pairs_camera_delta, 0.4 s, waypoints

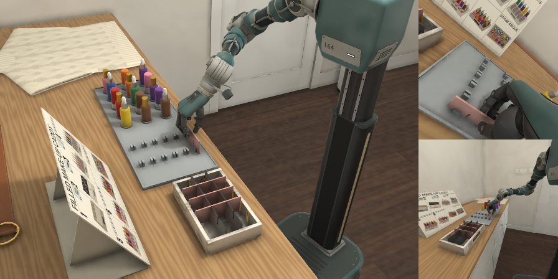R -59 -29 1463, -1 80 61, -91 24 -33, 11, tips 15 34 125, 24 60 125, 6 60 125, -10 40 66, -21 39 59. Base. Camera 913, 2 -80 -60

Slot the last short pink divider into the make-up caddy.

position x=+0 y=+3 z=+3 rotation rx=-0.1 ry=-0.1 rz=+0.1 grip=-11 thumb thumb_x=+0 thumb_y=+9 thumb_z=+0 index index_x=+0 index_y=-9 index_z=+0 middle middle_x=+0 middle_y=-9 middle_z=+0 little little_x=+0 little_y=+0 little_z=+0 | base forward=+0 left=+0 turn_left=+0.0
